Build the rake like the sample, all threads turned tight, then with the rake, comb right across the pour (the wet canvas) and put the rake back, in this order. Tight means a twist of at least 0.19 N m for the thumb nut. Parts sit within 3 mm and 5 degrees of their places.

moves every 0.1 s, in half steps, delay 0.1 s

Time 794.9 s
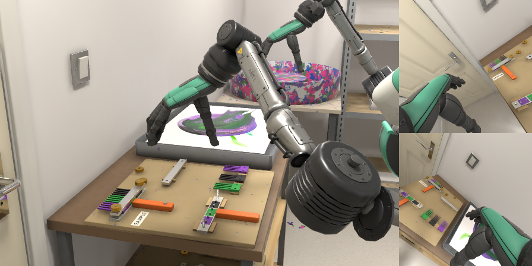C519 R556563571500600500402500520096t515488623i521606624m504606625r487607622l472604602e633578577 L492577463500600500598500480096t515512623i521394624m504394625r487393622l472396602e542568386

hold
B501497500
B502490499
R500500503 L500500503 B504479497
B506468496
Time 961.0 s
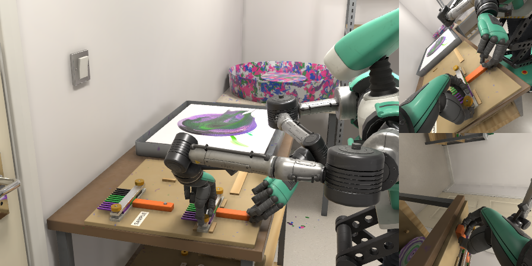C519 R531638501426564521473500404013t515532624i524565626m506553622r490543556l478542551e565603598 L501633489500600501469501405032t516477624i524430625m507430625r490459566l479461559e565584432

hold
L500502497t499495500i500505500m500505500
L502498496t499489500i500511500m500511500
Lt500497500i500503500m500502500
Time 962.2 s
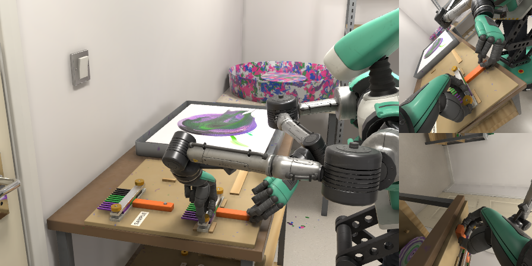C519 R531638500426564521473500404013t515531624i524565626m506553622r490543556l478542551e565603598 L502633488500600500459499409017t516469624i524437625m506437624r490459561l479460555e563583434

Lm500513494r500499497l500499498e483490517
L504498499500504500500t498469487l500499498
hold
Lr500499498l500499498
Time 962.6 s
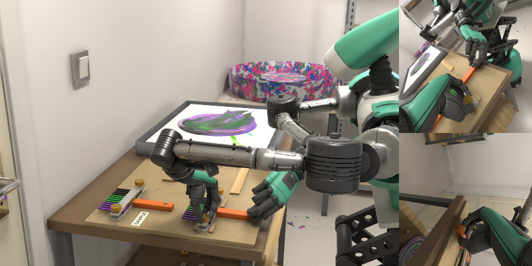C519 R531638500426564521473500404013t516531624i524565626m506553622r490543556l478542551e565603598 L501633489500600500438500421015t519468623i524437625m506439624r490459558l478459553e558581438

L500498500500504500500
L501498501500514500500t496469486m500512495
L503498500500524500500
L503498500499520499500
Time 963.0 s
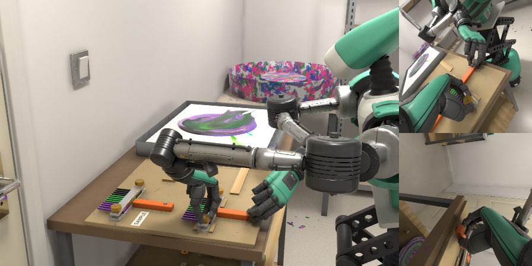C519 R531638500426564521473500404013t515531624i524565626m506553622r490543556l478542551e565603598 L501633489500600500435500424015t519468624i524437625m506439624r490458556l478458551e558581439

Rt501514496
L503498500500502500500t494469486i498517494r500499499
hold
L501498499500504500500
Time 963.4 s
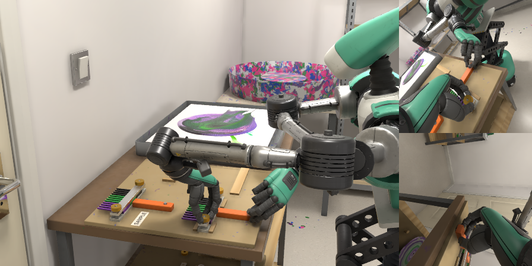C519 R531638500426564521473500404013t515531624i524565626m506553622r490543556l478542551e565603598 L501633489500600500429500429015t519468624i524437625m505439624r490458556l478458551e556581441

L503498500500514500500
L503498500500524500500t493470486i496516494
L503498500500520500500
hold
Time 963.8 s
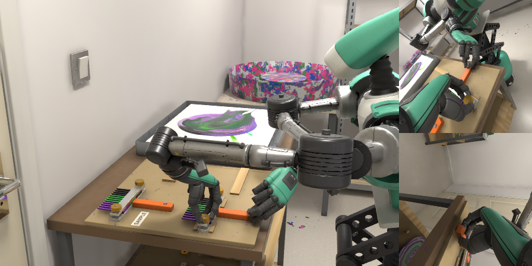C519 R531638500426564521473500404013t515531624i524565626m506553622r490543556l478542551e565603598 L501633489500600500424500435015t519468624i525437625m505440624r490457555l478458551e555581442

Lt492469486m501510495
hold
Lt497477491i498513495m500508496
Lt497492498i499505499m500503499
Lt500501500i500499500m500499500
Lt499501500
Lt499501500i500498500m500498500
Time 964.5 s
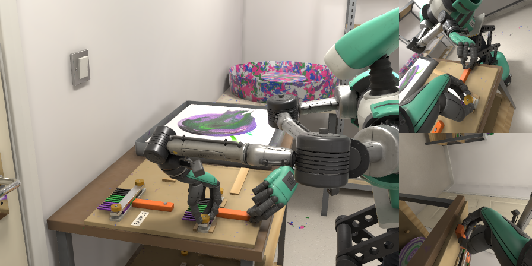C519 R531638500426564521473500404013t515531624i524565626m506553622r490543556l478542551e565603598 L501633489499600500421500438017t520470624i524436625m505440624r490457555l478458551e554581443

Lt499501500i500497500m500498500
Lt498505499i500494500m500494500r500501502l500501501
Lt496507499m501492500
Lt496505500m501494501r500501505l500501504
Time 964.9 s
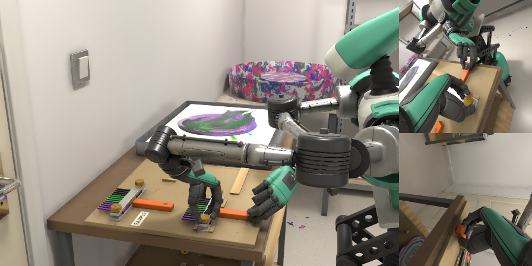C519 R531638500426564521473500404013t515531624i524565626m506553622r490543556l478542551e565603598 L502633489500600500421500439024t519473624i524432625m505435624r490457556l478458551e554581443

Lr500501504l501503505
Lr500501507l501501506
hold
Lr500501504l500499503
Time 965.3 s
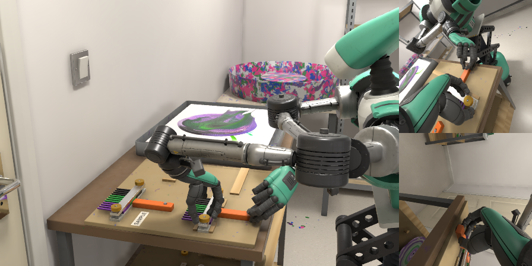C519 R531638500426564521473500404013t515531624i524565626m506553622r490543556l478542551e565603598 L502633489500600500421500439034t516478624i524429625m506429625r490459562l478461556e554581443

Ll500500502
hold
Rt501510497i499491497 Lt499501500i500498500m500498500
Rt500504499i500497499 L500500500500502500500
Rt500499500i500501500m500501500
Rt500499500m500502500
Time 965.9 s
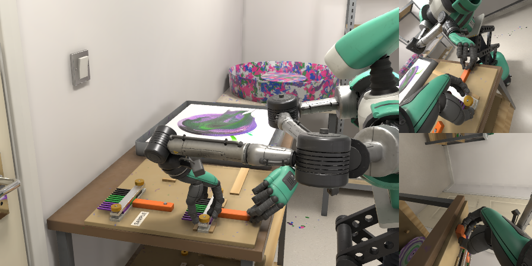C519 R531638501426564521473500404013t515531624i524566626m506553622r490543556l478542551e565603598 L502633489500600500421500439035t515478624i524428625m506428625r490460566l478461559e554581443

Rt500498500i499502500m500503500 L500494500
Rt500498500i500502500m500503500e499500499 L500466500e501484504
R497498500500500497500t500495500i500505500m500508501r500499501l500499501 L500438497
R487490504496500487500t500491500i500509499m500514502r500500503l500500503 L505426487
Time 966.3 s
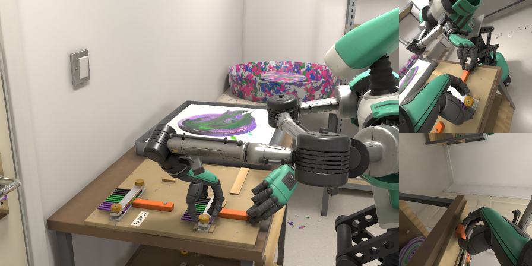C519 R531638501426564521473500404018t515529625i523567626m506556622r490543556l478542551e565603598 L501631489500600500421500439036t515479624i524427625m506427625r490460566l478461559e554579443

R474480508493500476500i500509499m500514503r500499504l500499504 L510432476500492500500
R472482508492500469500i500503499r500499503l501497504e497490520 L515448469499460499500
R474488508491500467500i500499500m500505501r500497504l501498505e497476517 L516464462499426499500e562514440
R480492505491500467500t501500500r500498504e497470514 L522466448500406500500e585530427
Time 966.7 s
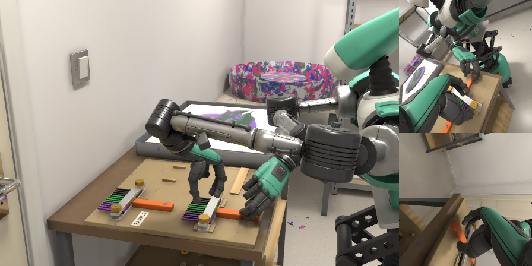C519 R527636502437575518473500404038t514520625i523576625m506571625r490542560l478540555e565602600 L503617485499600500428499431036t515479624i524427625m506427625r490460566l478461559e559577439

R482490504491500467500i500498500r500498503e500468511 L528456437501400501500
R481496507491500467500r500500502l500500502e500474511 L531456431501400499500
R477494508489500469500r500500502e500476508 L530454430501400499500
R474496508489500466500e500480503 L528456431500398500500e577570468
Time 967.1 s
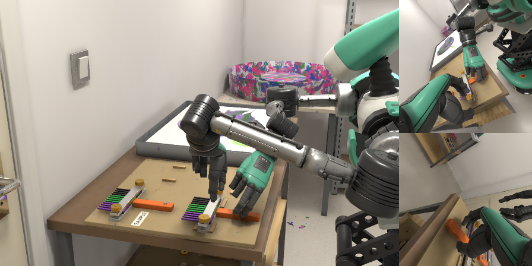C519 R524635503456589513473501404038t515520625i523573625m506573625r490540564l479539559e564596603 L508609472500600500490500401036t515479624i524427625m506427625r490460566l478461559e577587425

R473496507489500466500e500484497 L530454430499398499500
R476496507491500467500e499488493 L531454429499398499500
R477498508491500467500e499494490 L531452429500398500500e551530490
R476496507491500467500e499496484 L528452428499398499500e541516494
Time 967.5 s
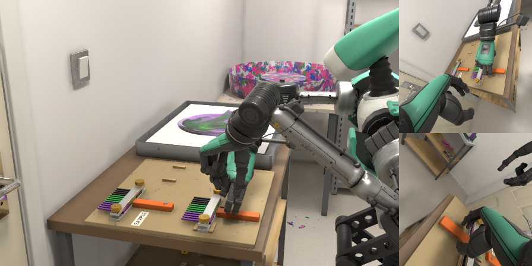C519 R519635504479598506473500404038t515520625i524573625m506573625r490540566l479539560e564592603 L514599457500600500560500420036t515479624i524427625m506427625r490460566l478461559e592600420

R476496507492500469500e500498480 L528456434499406499500e527508496
R484498504495500480500e499502484 L518472458500440500500
Re500502494
R500500500
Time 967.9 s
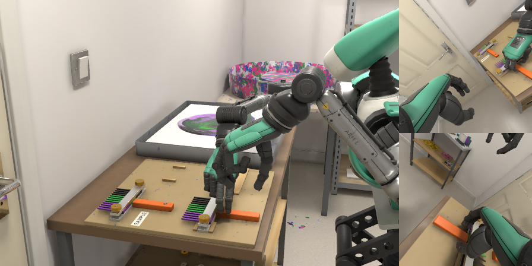C519 R516635505500600501473501404038t515520625i524573625m506573625r490540566l479539560e564592599 L520591443499600500596501471036t515479624i524427625m506427625r490460566l478461559e599603419

L500498503499500499500
hold
hold
R500506500
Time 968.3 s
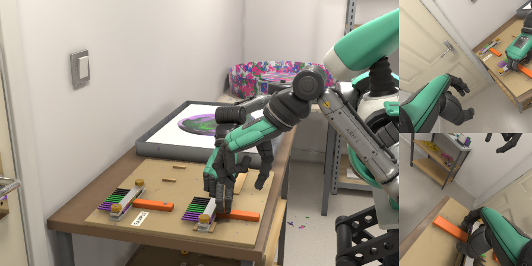C519 R516635505500600500473500404038t515520625i524573625m506573625r490540566l479539560e564592599 L520591443500600500596500473036t515479624i524427625m506427625r490460566l478461559e598603419

R500514500500498500500
R500520500
R501520499499498499500
hold
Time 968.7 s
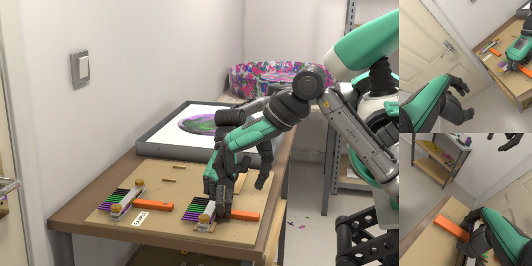C519 R515637505500600500474500403038t515520625i524573625m506573625r490540566l479539560e564593599 L520591443500600500596500472036t515479624i524427625m506427625r490460566l478461559e598603419

hold
R501500501 L501500501
hold
Rt500503500i500498500m500497500
Rt500509500i500492500m500492500
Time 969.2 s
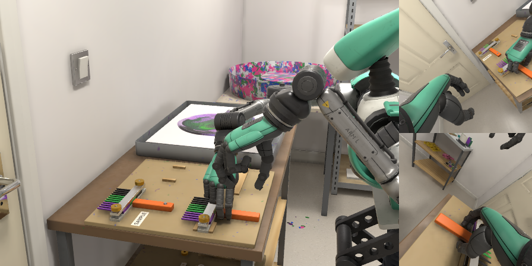C519 R516639505501600500474500403038t515520625i524573625m506573625r490540566l479539560e564595599 L520591443500600500596500472036t515479624i524427625m506427625r490460566l478461559e598603419

Rt500512500i500488500m500488500
Rt500511500i500489500m500489500
Rt500507498i500497499m500497499l500500499
Rt502518493i499493497m500493496r500501498l500500497
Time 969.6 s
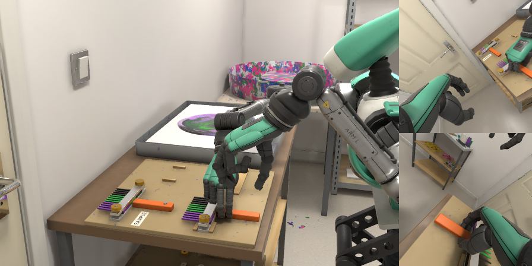C519 R516639505501600500474500403021t515529625i524565626m506565626r490540566l479539560e564595599 L520591443500600500596500472036t515479624i524427625m506427625r490460566l478461559e598603419

R500496500t503530486i498487494m499487492r500500497l501500497
R500470500t503530487i498486495m499486493
R500444500t503532486i497483494m499483492r500500497l501501498e501468499
R501430504m499483493r500500497l501500498e503448503
